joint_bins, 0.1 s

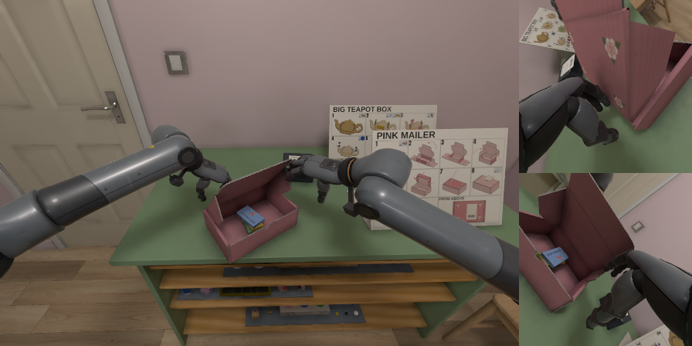R joints 30 66 -28 126 54 -45 7, 600 -144 953, 44 10 -89, 57 73 37, 90, tips 17 -6 124, 28 99 124, 6 100 124, -17 100 121. L joints 64 56 -54 97 84 -65 -24, 640 122 891, 14 17 -98, -32 94 12, 45, tips 17 -16 124, 26 -77 125, 6 -78 124, -15 -78 121. Torso joints 547. Base. Camera 138 -3 1320, 82 -2 -57, -3 -100 0

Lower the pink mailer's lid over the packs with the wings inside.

130 126 130 126 129 121 141 239 128 128 128 128 128 128 128 128 128 128 128 128 128 128 128 128 128 128 128 122 128 128 128 128 128 128 128 128 128 128 128 128 128 128 128 128
